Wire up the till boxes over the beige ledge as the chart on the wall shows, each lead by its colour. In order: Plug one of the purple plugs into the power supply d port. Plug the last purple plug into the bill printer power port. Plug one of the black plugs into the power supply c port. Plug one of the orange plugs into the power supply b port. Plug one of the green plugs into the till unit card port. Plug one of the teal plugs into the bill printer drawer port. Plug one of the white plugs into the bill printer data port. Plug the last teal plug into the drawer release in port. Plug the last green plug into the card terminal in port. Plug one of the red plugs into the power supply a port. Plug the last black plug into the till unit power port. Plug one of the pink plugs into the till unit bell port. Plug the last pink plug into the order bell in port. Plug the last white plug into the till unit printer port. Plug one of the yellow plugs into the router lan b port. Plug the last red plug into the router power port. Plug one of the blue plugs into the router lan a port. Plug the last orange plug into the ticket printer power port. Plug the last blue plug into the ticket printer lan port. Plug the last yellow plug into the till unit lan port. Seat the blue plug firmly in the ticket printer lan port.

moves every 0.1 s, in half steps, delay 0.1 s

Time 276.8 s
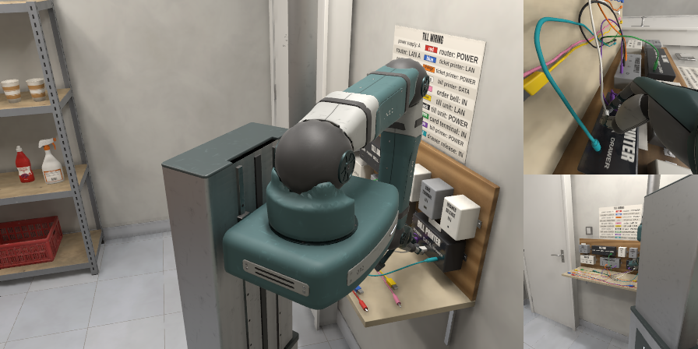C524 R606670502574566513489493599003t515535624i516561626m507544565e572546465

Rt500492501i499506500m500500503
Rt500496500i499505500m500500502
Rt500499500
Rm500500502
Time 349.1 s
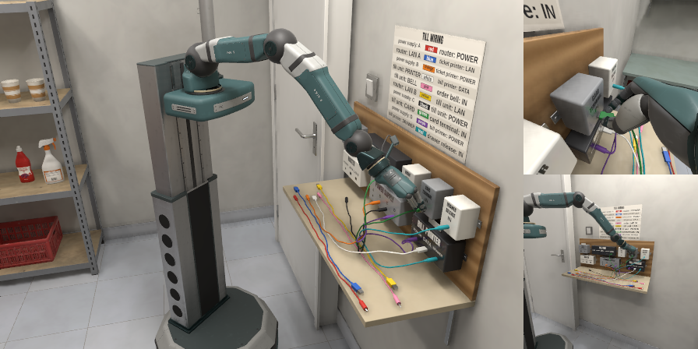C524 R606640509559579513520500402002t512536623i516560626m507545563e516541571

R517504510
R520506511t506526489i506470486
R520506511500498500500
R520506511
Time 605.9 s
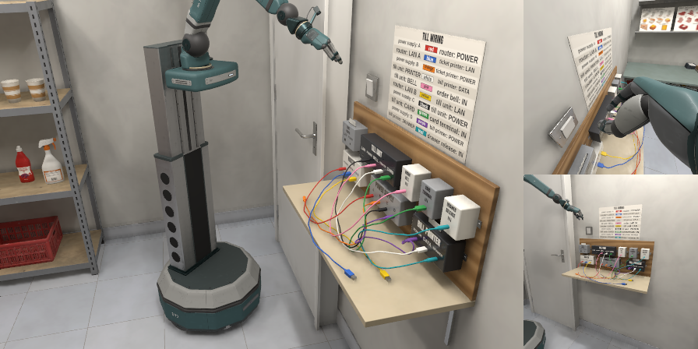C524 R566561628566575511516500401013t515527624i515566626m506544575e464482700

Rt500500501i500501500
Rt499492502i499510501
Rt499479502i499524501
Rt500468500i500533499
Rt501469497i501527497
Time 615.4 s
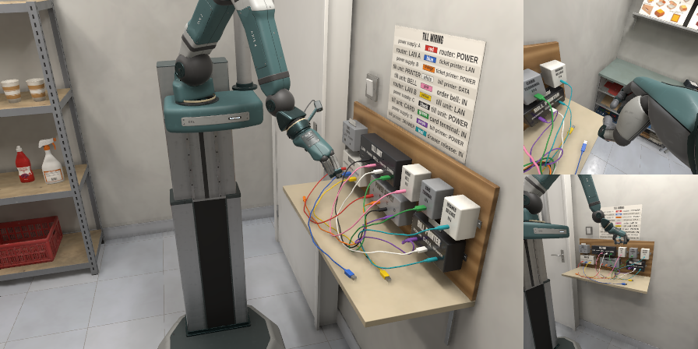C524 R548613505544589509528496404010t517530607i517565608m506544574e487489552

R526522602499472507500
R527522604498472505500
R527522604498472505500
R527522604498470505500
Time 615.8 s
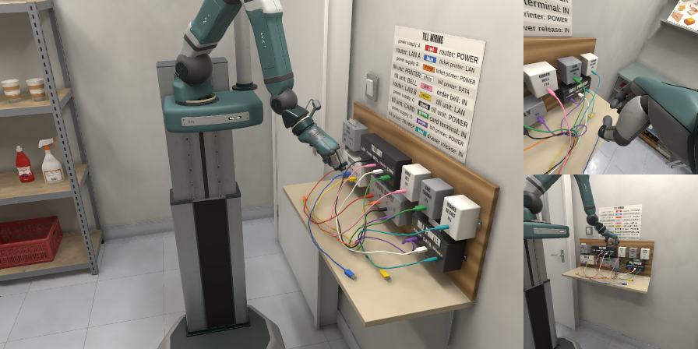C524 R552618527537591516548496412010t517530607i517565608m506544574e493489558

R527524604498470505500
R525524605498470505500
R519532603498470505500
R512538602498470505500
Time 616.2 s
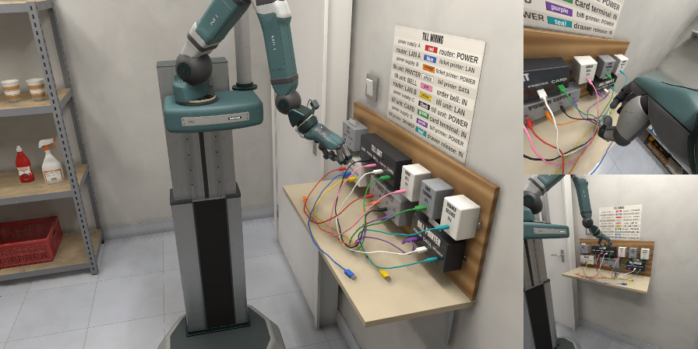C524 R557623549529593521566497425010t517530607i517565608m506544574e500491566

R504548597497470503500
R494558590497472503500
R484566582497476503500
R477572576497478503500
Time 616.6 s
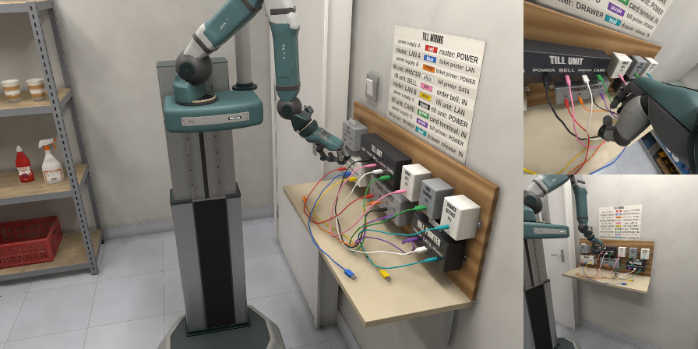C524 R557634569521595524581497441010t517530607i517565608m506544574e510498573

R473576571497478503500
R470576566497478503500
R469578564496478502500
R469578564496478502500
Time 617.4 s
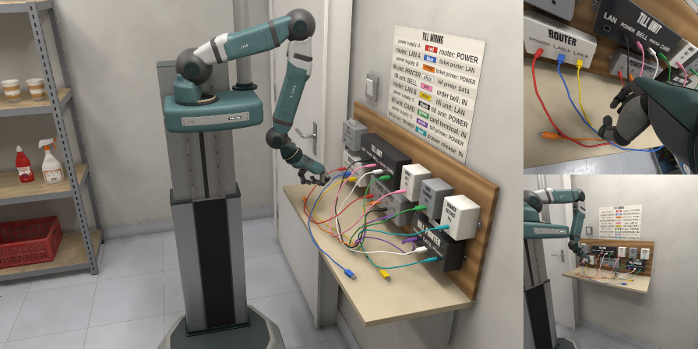C524 R544667597508597523596499472010t517530607i517565608m506544574e531531590

R471568559496478502500
R475556548498482501500
R486532528498488501500
hold
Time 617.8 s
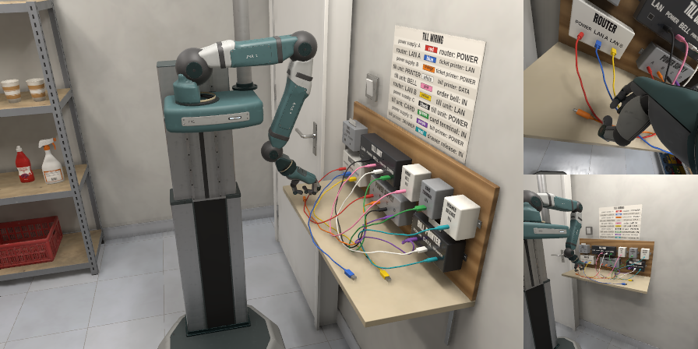C524 R537683609503598521599500489010t517530607i517565608m506544574e533549603

R498500501
hold
hold
hold
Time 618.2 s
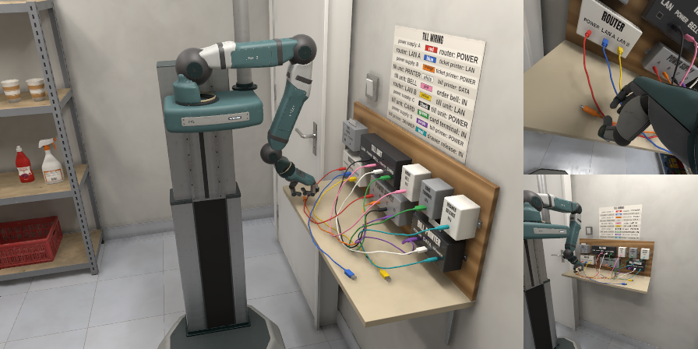C524 R537684610502598521599500490010t517530607i517565608m506544574e533549603

R500498500
hold
hold
hold
R493490523500492500500t500498500i500501500
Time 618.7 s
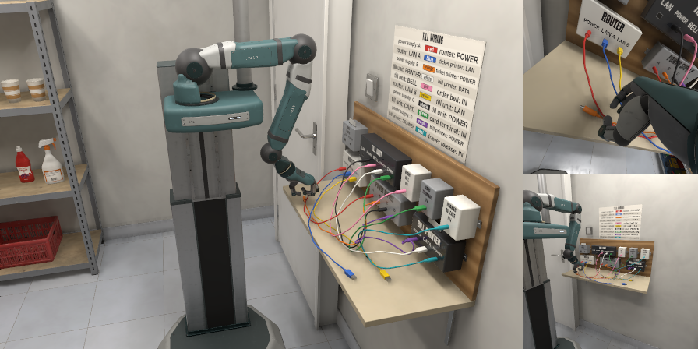C524 R537683610502598521599500490010t517530607i517565608m506544574e533548603

R489482549500484500500
R491488563504486500500
R494496566511494500500
R499504566515498500500
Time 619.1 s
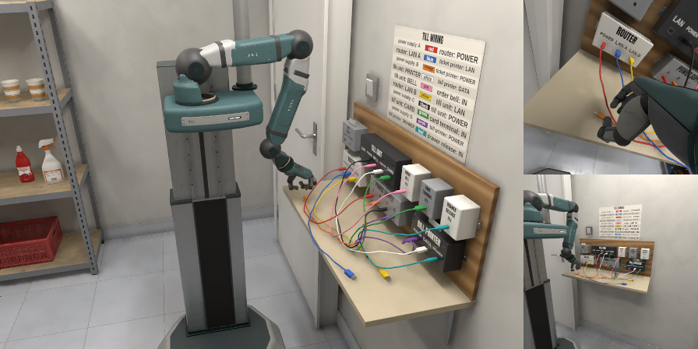C524 R535681620501597523600500498012t518528606i517566608m506544574e531546610

R502510565515500500500
R507528550511500500500
R510546528
R513546499498500501500
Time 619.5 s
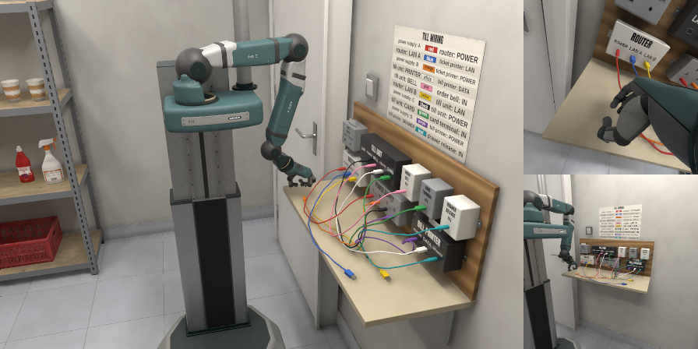C524 R536687632500595532600500499012t518528606i517566608m506544574e528553621

R511536475494500501500
R506520464491500500500
R501506462491500500500
R499500463491500500500
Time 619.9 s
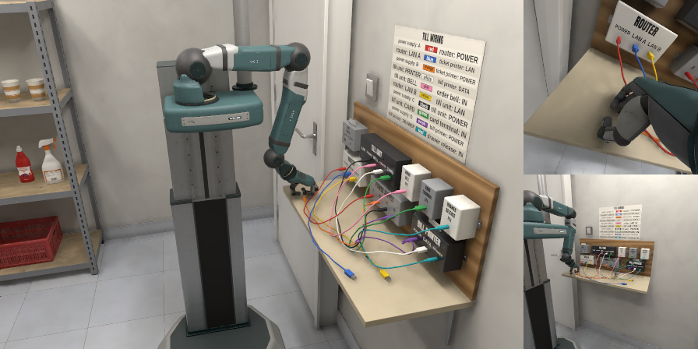C524 R538692626500596527600500499012t518528606i517566608m506544574e530557616

R501500462491500500500
R500500465492500501500
R499500468494500501500
R499502474496500500500
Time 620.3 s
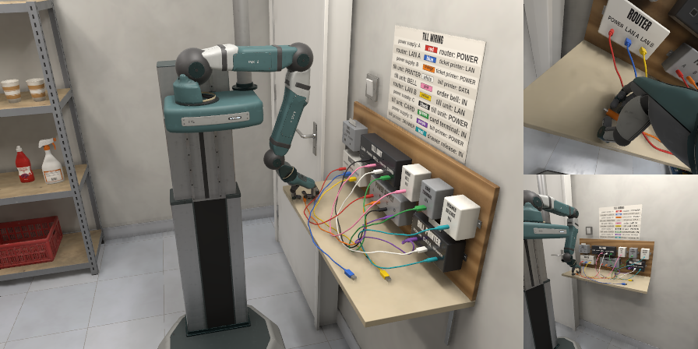C524 R538692619500598521600500499012t518528606i517566608m506544574e532556610

R498504481496500500500
hold
hold
hold
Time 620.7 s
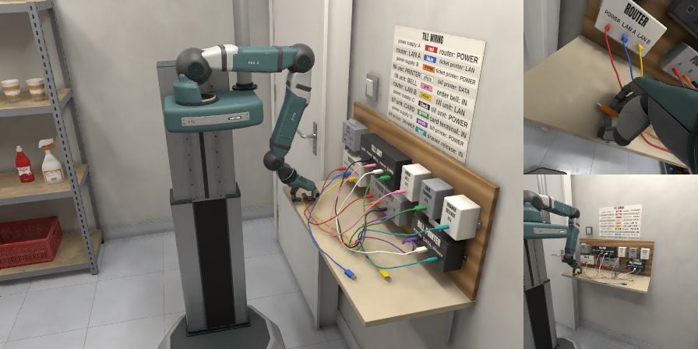C524 R538692616500598519600500499012t518528606i517566608m506544574e532557608

Rt500505500i500495500
hold
Ri501495500
Ri501495500
Rt500501500i501495500
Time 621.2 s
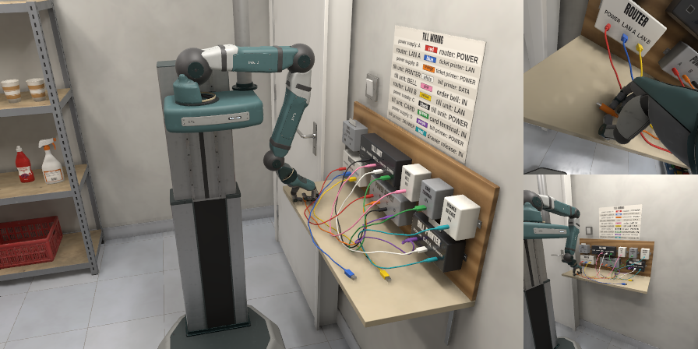C524 R538692616500598519600500499005t518532607i518561608m506544574e532556608

Rt500502500i500495500
Rt500503500
Rt500501499i500498499
Rt500502498i500497498m500500498
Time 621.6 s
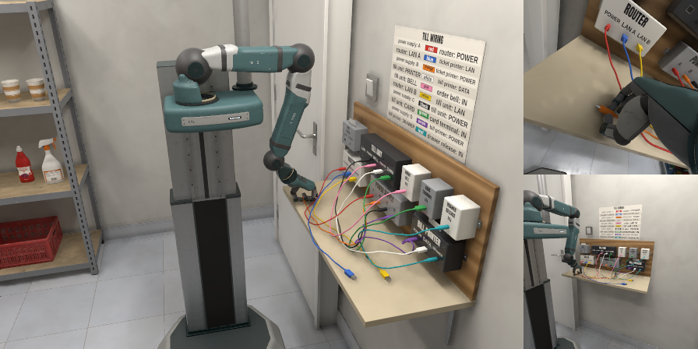C524 R538692616500598519600500499002t517534607i518557609m506544574e532556608

Ri501496498m500500497
Rm500500497
Rm500500497
hold
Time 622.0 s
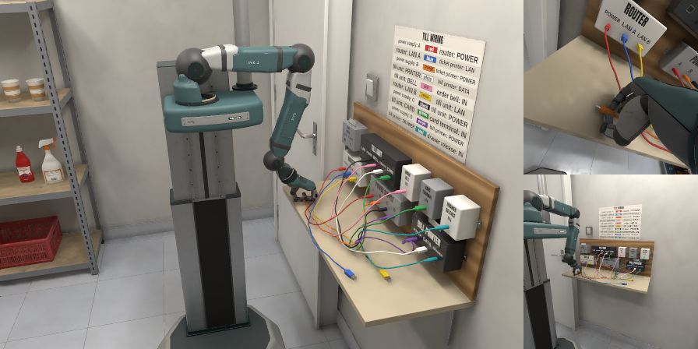C524 R538692616500598519600500499001t517534606i519556608m507544571e532556608

hold
R500500500504508500500
R499500498515518500500
R499500498521526497500
R499502498523528497500
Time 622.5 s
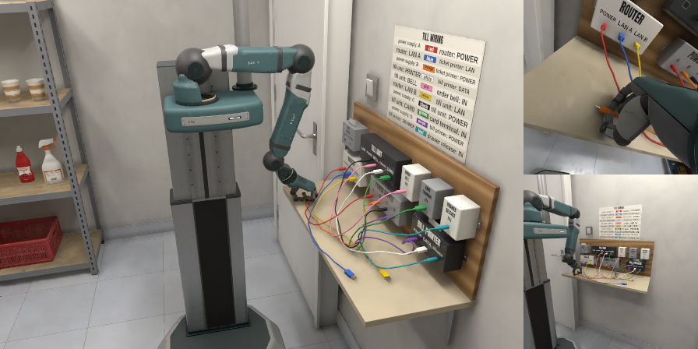C524 R538692616502597524600500492001t517534606i519556608m507544569e532557608

R500502500524528494500
R497502499525526493500
R497502499519520494500
hold
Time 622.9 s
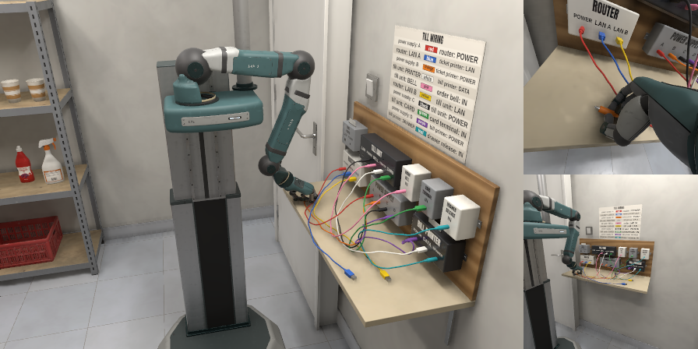C524 R538692617511591540596500472001t517534606i519556608m507544569e532563607

R500500500502502499500
hold
hold
Rt501505498i501493497m500500499
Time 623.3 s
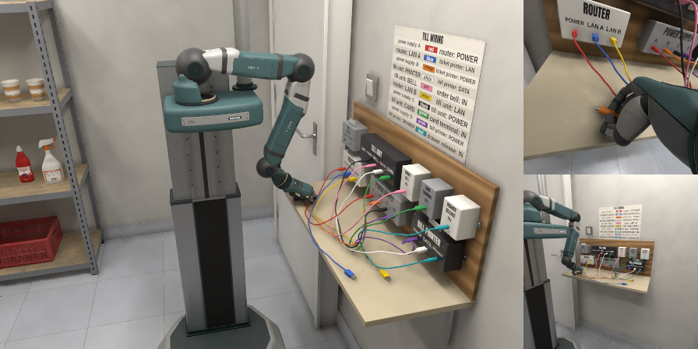C524 R538692617514589543595500469001t517534606i519556608m507544569e532564607

Rt501511495i502489494m500500498
Rt502515492i503485490m500500497
R500498500t502516491i502485490m500500497
R500484500i502485491m500500497
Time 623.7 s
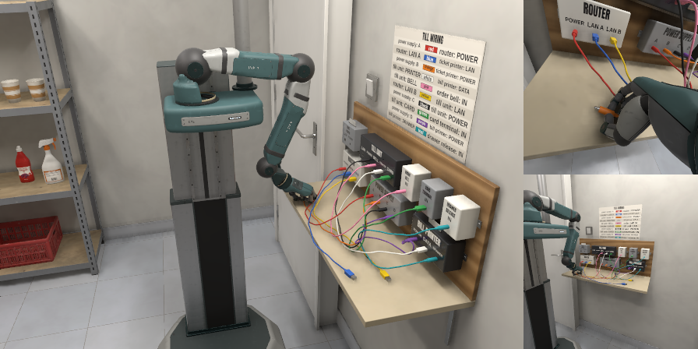C524 R538692617514589543595500469000t517534606i520555608m507544567e532564607

R500468500503502501500
R500460500508510508500m500501498
R500460500513518514500
R504458498514522518500
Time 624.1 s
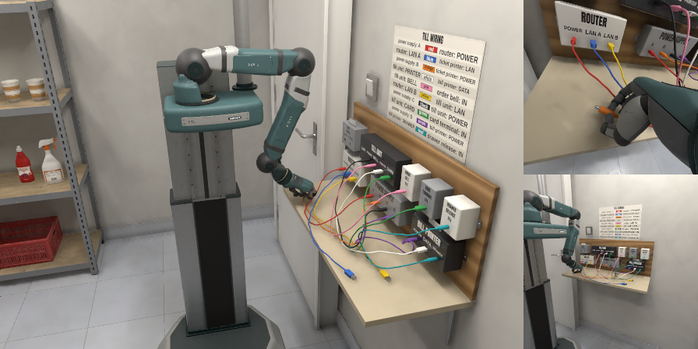C524 R538687617513589545594503466000t517535606i519555608m507544564e532558607

R505456498515524520500
R507448497517526519500
R507442497514526518500
R507440497514526518500
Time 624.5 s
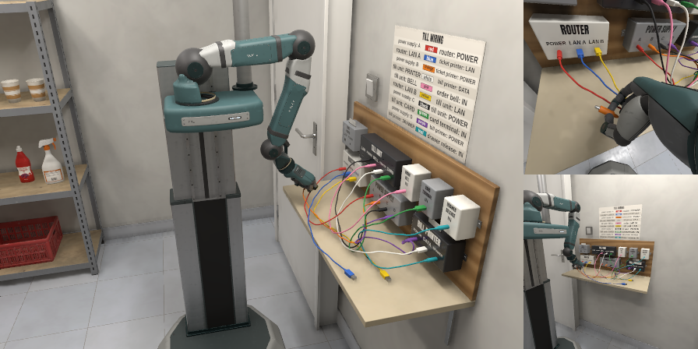C524 R539677617510584553585520451000t517535606i519555608m507545564e532544606

R511440500514526518500
R515442504513526520500
R520444511513526520500
R525446517513526520500
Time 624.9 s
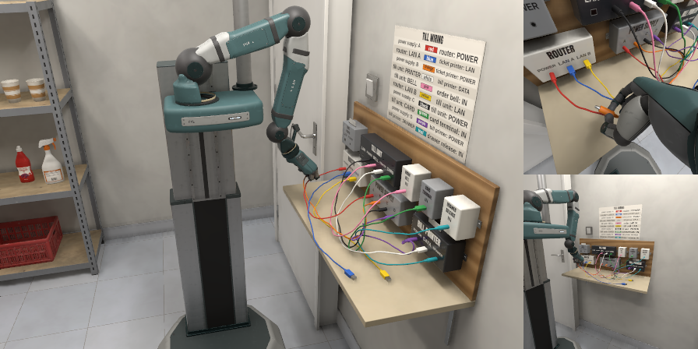C524 R542662617510579560567539437000t517535606i519555608m507545564e525521605

R533450525512526521500
R541456534510526522500
R545460541510526522500
R548464544508526523500
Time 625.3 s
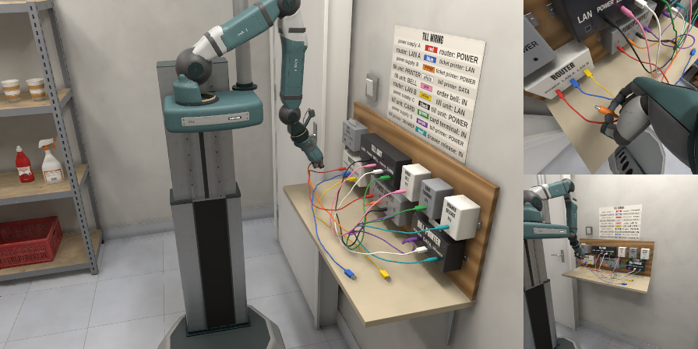C524 R548653622510576564550552431000t517535606i519555608m507545564e520511606

R549468546505526522500
R546474541504528520500
R544478535504528520500
R541488523502528519500
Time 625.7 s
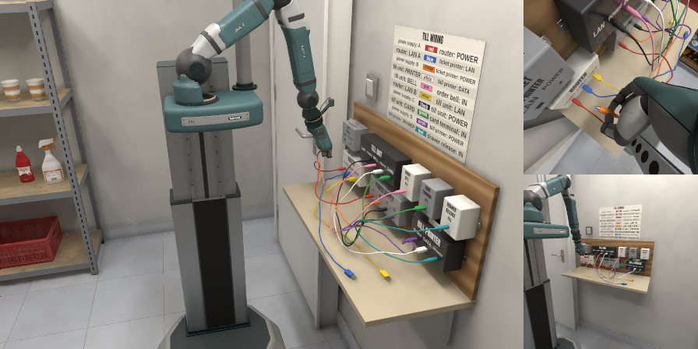C524 R559646632512574566526562426000t517535606i519555608m507545564e515506610

R540496515500528515500
R542500510500518509500
R541500508500508504500
R524502505
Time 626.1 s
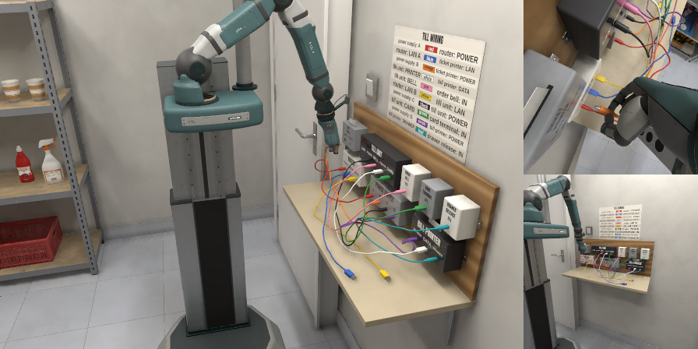C524 R568644636515575564504564424000t517535606i519555608m507545564e516509611

R508500503
hold
hold
hold
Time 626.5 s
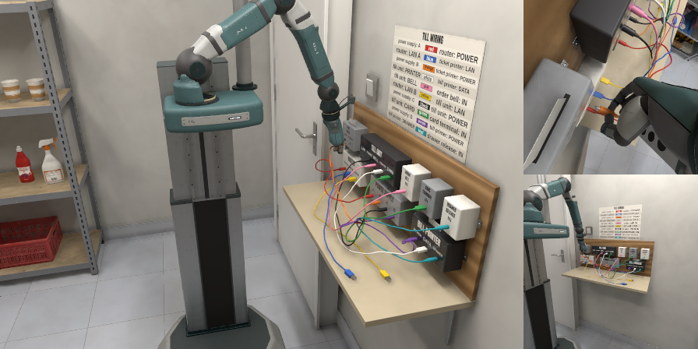C524 R571644637516575564503564423000t517535606i519555608m507545564e517510611

hold
hold
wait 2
R511500500499500503500
R520500500498500505500
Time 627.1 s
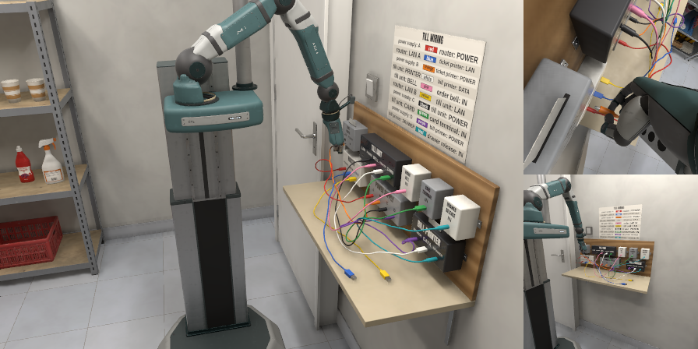C524 R571644637515575564503564423000t517535606i519555608m507545564e517510611

R518500501498500505500
R514500502
R510498502
R505498502
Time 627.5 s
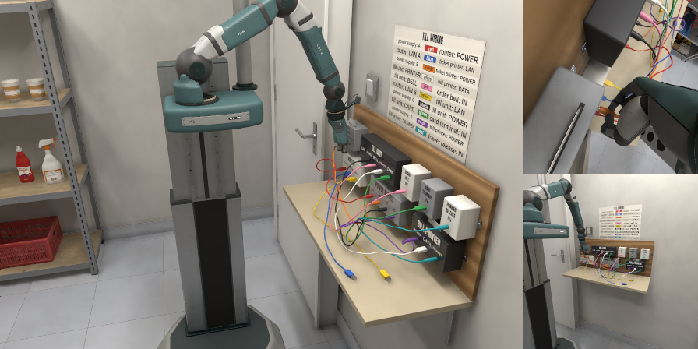C524 R575645637513577563501563423000t516535606i519555608m507545564e519512611

R507500501
R507500501
R507500501500500500500
hold
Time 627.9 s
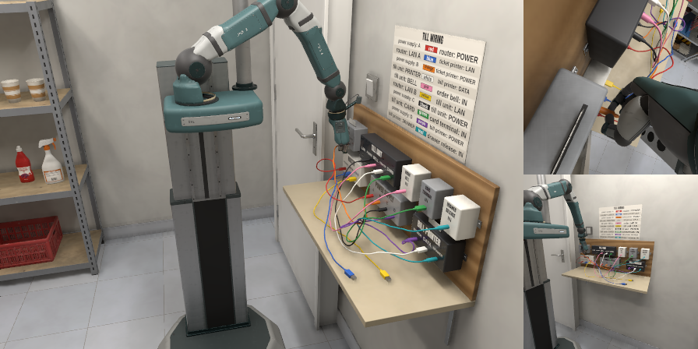C524 R576645637513577563501563423000t516535606i519555608m507545564e519513611

hold
R506498504501504497500t505519489i504483488m500500499
R506498504504506494500t505521487i504481486
R509498505502504495500t505522487i504480486
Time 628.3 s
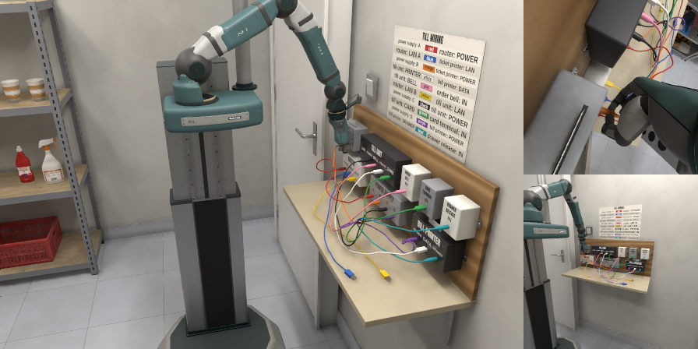C524 R576644637516576563501564423000t516535606i519555608m507545563e519513611

R511498504
R513500505
R515500504
R518498505
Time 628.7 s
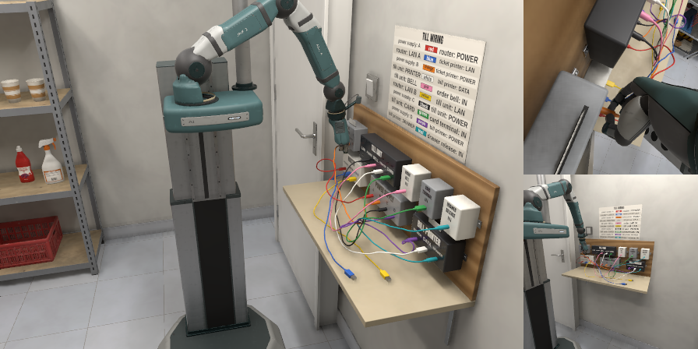C524 R577645637517576563500564423000t515536606i519555608m507545563e519513612

R518498505
R520498506
R523498507
R523496507
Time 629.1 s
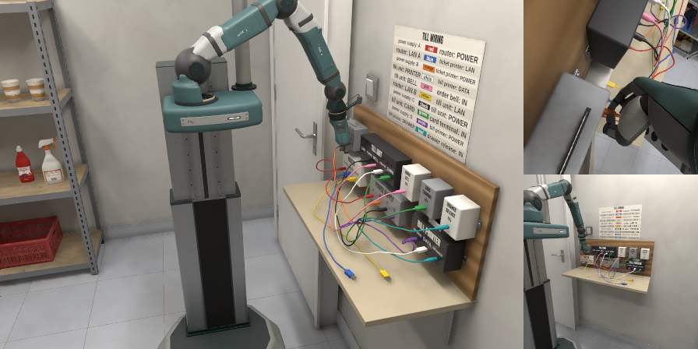C524 R577645637517576563500564423000t513536606i519555608m507545563e519514612

R521498508
R523498507
R526498508
hold
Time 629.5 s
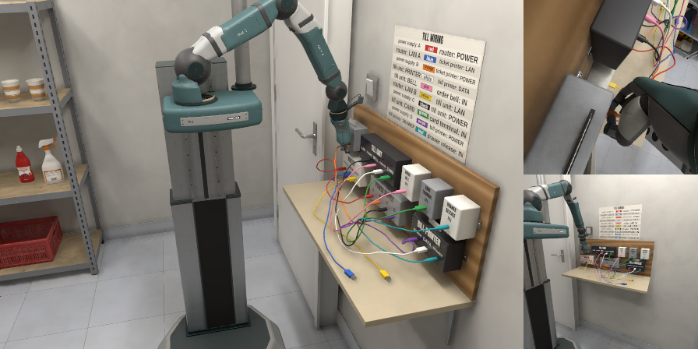C524 R579645637517576563500564423000t512537606i519555608m507545563e520514612

hold
hold
R513498505
R507498501
R502500499500500500500
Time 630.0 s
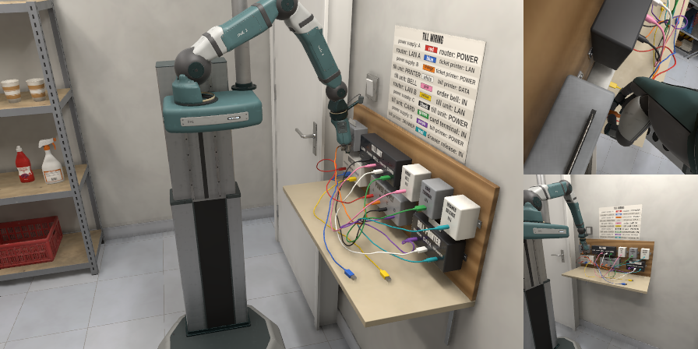C524 R579645637517575563500564423000t512537606i519555608m507545563e520514612

R497500497
R497500497
R497500499499500503500
hold
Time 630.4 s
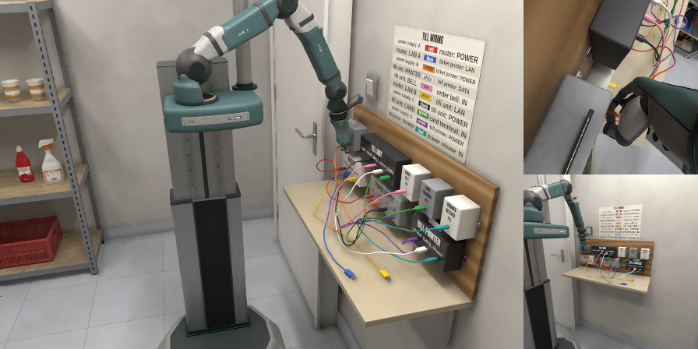C524 R578645637517575563500564423000t513536606i519555608m507545563e519513611

hold
Rt505516490i503484489
Rt502506497i501494497
Rt500499500i500501500
Rt500497500i500503500
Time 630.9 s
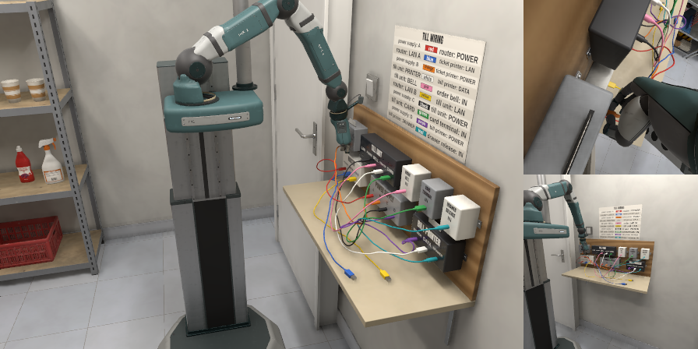C524 R578645637516576563499564423000t513535606i519555608m507545563e519513611

Rt500495500i499505500
Rt501490500i498512499m500499505
Rt503491500m500498507
Rt504497500i499506499m500498508
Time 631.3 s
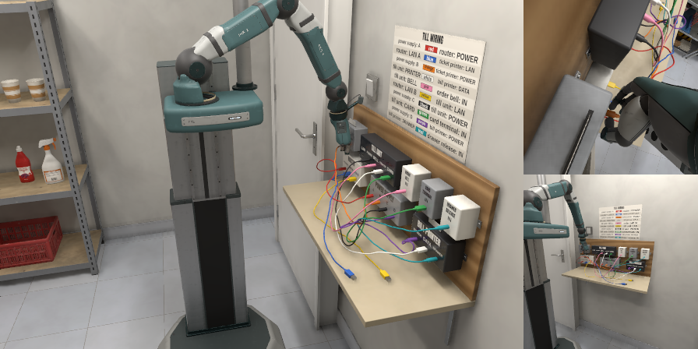C524 R578645637516576563499564423014t514526606i518566608m507543567e519513611

Rt503501500i500501500m500500506
Ri500499500m500501504
R499498498m500501503
R496484486t500501500
